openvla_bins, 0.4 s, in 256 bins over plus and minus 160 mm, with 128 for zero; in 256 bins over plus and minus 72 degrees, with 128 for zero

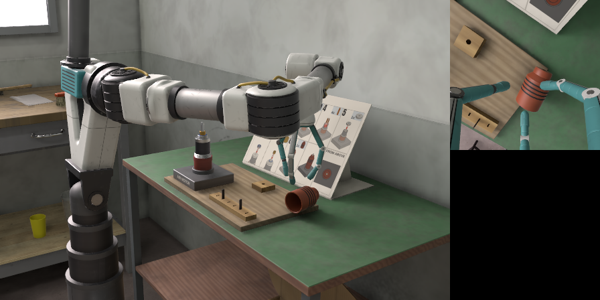R 194 70 1462, -1 96 29, 61 24 -76, 59, tips 0 -36 199, 31 18 200, -31 18 200. Camera 1424, 0 -96 -30

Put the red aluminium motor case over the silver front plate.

150 120 136 128 185 145 86 128 128 128 128 128 128 128 128 128
